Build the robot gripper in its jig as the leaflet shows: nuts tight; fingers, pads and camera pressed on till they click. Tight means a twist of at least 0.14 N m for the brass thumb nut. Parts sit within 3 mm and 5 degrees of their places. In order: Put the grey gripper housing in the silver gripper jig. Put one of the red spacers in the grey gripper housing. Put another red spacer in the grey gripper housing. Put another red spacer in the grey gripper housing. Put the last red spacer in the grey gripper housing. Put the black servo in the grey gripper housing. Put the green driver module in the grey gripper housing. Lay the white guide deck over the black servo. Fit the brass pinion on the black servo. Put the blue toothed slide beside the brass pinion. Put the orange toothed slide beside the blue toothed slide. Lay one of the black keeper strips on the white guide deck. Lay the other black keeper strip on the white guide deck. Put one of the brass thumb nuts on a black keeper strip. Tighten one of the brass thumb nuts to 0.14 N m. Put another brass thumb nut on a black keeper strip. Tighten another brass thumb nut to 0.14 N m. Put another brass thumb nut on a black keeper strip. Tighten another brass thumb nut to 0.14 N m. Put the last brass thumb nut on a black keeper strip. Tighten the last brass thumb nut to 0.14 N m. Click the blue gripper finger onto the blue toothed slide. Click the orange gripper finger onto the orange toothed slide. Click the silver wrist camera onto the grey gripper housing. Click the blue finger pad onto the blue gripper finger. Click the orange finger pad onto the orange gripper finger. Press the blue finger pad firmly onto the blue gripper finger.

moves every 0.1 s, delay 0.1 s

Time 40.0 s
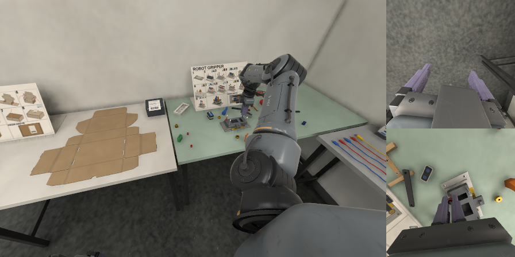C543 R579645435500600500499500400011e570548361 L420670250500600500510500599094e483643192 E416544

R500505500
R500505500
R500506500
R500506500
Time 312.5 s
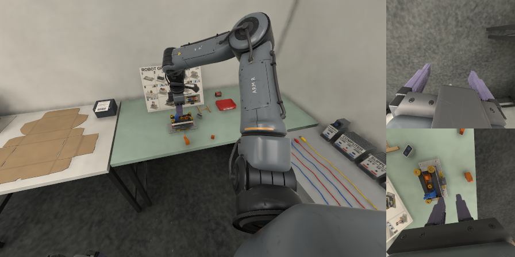C544 R481620404500600501523501403028e537525357 L419671250500600500510500599094e482644192 E416544

hold
R504502493500499500508
R510508484
R515519476500499500500
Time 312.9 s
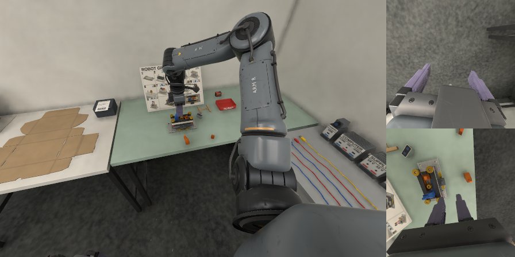C544 R482621402500600501524501403028e538525357 L419671250500600500510500599094e482644192 E416544

R517528471500498500500
R515531473499498500500
R512530479499498500500
R508524487
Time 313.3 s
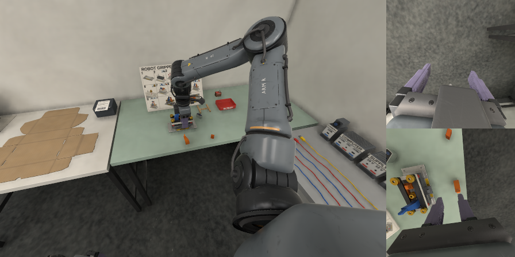C544 R488632391500600500526500403036e547527358 L419671250500600500510500599094e482643192 E416544

R504517494
R501509498
hold
hold
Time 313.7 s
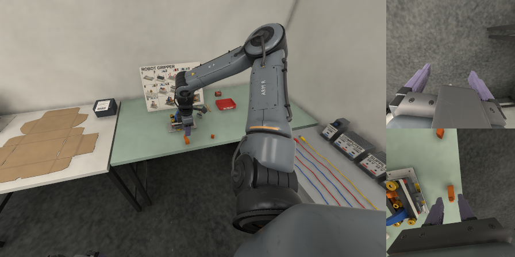C544 R491640387500600500527500404036e549531359 L419671250500600500510500599094e482644192 E416544

hold
hold
R500510500
R500520499500501500500
R500524499
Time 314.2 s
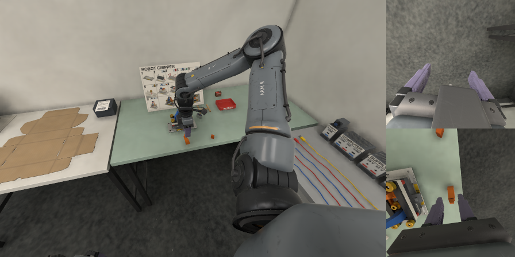C544 R491643387500600500527500404036e549532360 L419671250500600500510500599094e482644192 E416544

R499523500501501500500
R500522500
R500522500
R500520500
